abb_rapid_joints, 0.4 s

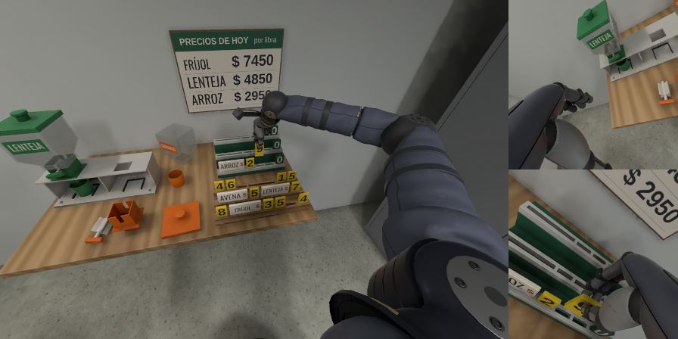R joints 93 59 -92 92 -119 68 -123, 635 -372 947, 2 0 -100, 94 -33 2, 3, tips 15 37 124, 24 55 126, 7 55 126, -10 43 56, -22 42 51. L joints -11 120 31 106 104 -65 33, 498 354 1146, 0 0 -100, -100 0 0, 96, tips 15 12 123, 21 -106 124, 4 -106 125, -13 -107 122, -28 -104 102. Torso joints 623. Base. Head -31 41. Camera 122 -43 1343, 65 -39 -65, -51 -86 0
T_ROB_R: MoveAbsJ [93.4,59.5,-91.8,91.6,-119.3,68.1,-122.7], vmax, fine, tool0;
T_ROB_R: g_MoveTo 3.0;
T_ROB_R: Set_thumb [15.2,37.3,124.1];
T_ROB_R: Set_index [23.8,55.1,125.6];
T_ROB_R: Set_middle [6.7,55.5,125.5];
T_ROB_R: Set_ring [-10.1,42.6,56.1];
T_ROB_R: Set_little [-21.9,41.5,51.0];
T_ROB_L: MoveAbsJ [-10.7,119.9,30.9,106.4,104.5,-65.4,32.7], vmax, fine, tool0;
T_ROB_L: g_MoveTo 96.0;
T_ROB_L: Set_thumb [15.0,12.0,123.1];
T_ROB_L: Set_index [21.1,-105.6,124.2];
T_ROB_L: Set_middle [4.0,-106.2,125.3];
T_ROB_L: Set_ring [-12.6,-106.9,121.5];
T_ROB_L: Set_little [-28.1,-104.4,102.2];
Set_torso [622.5];
Set_base [0.0,0.0,0.0];
Set_head [-30.8,40.9];

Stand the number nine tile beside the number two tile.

T_ROB_R: MoveAbsJ [88.5,59.4,-93.3,90.4,-123.2,62.8,-120.4], vmax, fine, tool0;
T_ROB_R: g_MoveTo 0.0;
T_ROB_R: Set_thumb [17.1,52.5,118.0];
T_ROB_R: Set_index [22.2,47.2,121.9];
T_ROB_R: Set_middle [6.0,47.9,122.1];
T_ROB_R: Set_ring [-10.2,43.1,55.8];
T_ROB_R: Set_little [-21.2,40.7,51.6];
Set_base [0.1,0.0,0.0];
